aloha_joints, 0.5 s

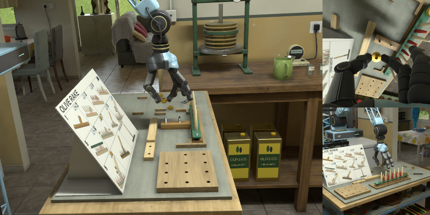R joints -3 46 -2 97 3 37 -21, 760 17 153, 0 1 -100, 94 33 0, 22, tips 0 -23 175, 30 95 177, 0 22 178, -30 95 176. Torso joints 675. Base. Camera 835 -1228 565, -6 94 -34, 100 5 -5
[-0.049, 0.800, -0.037, 1.697, 0.054, 0.645, -0.358, 0.14, 0.000, -0.023, 0.175, 0.030, 0.095, 0.177, 0.000, 0.022, 0.178, -0.030, 0.095, 0.176, 0.675, 0.000, 0.000, 0.000]

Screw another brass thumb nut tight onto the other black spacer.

[0.051, 0.912, -0.067, 1.408, 0.069, 0.816, -0.425, 0.05, 0.000, -0.014, 0.172, 0.030, 0.095, 0.177, 0.000, 0.008, 0.173, -0.030, 0.095, 0.176, 0.676, 0.000, 0.000, 0.000]
